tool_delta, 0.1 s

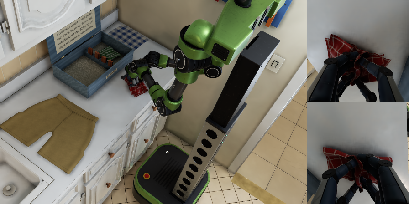R 154 1507 1426, -1 100 -4, 62 -3 -78, 0, tips 0 -7 142, 12 7 144, -12 9 144. L 96 1507 1381, 10 99 6, -66 2 75, 0, tips 0 6 142, 12 -7 144, -12 -7 145. Base. Camera 1539, 12 77 63, 99 -15 0

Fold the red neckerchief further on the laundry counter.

R500501478500500500500t500514492i500489495m500488495 L499500478500500500501t500485492i500511495m500512495
